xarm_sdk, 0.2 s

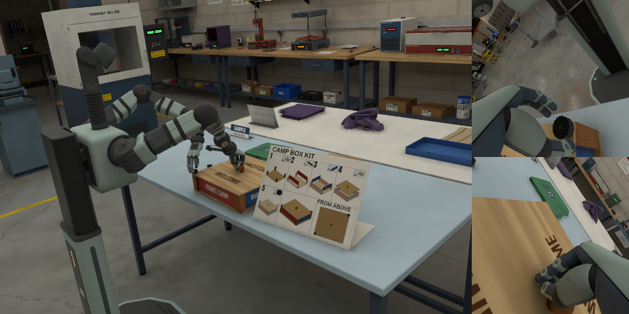R 580 -140 905, 2 2 -100, 96 26 3, 0, tips 10 36 101, 20 39 105, 4 42 104, -9 35 50. L 435 -6 919, -1 0 -100, 79 61 -1, 46, tips 13 -10 104, 20 -68 105, 5 -68 105, -8 -34 55. Base. Camera -476 -1592 1613, 55 76 -34, 78 -61 -10
right.set_servo_cartesian([580.5, -139.8, 904.9, 178.4, -0.7, 105.3])
right.set_gripper_position(0)
right.move_thumb(9.9, 36.0, 101.0)
right.move_index(20.0, 39.2, 104.6)
right.move_middle(3.5, 42.3, 104.2)
right.move_ring(-8.6, 34.8, 50.4)
left.set_servo_cartesian([434.5, -5.9, 919.3, -179.7, -0.6, 127.5])
left.set_gripper_position(481)
left.move_thumb(12.7, -10.0, 104.3)
left.move_index(19.9, -68.2, 105.3)
left.move_middle(4.9, -68.2, 105.0)
left.move_ring(-8.1, -34.2, 55.1)
base.move(0.0, 0.0, 0.0)

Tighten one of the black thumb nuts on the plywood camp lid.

right.set_servo_cartesian([579.2, -140.2, 900.2, 178.8, -0.7, 105.4])
right.set_gripper_position(2)
right.move_thumb(8.2, 36.9, 101.6)
right.move_index(19.9, 38.9, 104.7)
right.move_middle(3.4, 44.1, 105.4)
right.move_ring(-8.6, 34.6, 50.1)
left.set_servo_cartesian([434.3, -4.6, 918.6, -180.2, -0.6, 154.0])
left.set_gripper_position(485)
left.move_thumb(12.6, -10.1, 104.3)
left.move_index(20.0, -68.3, 105.3)
left.move_middle(5.0, -68.2, 105.0)
base.move(0.0, -0.1, 0.0)
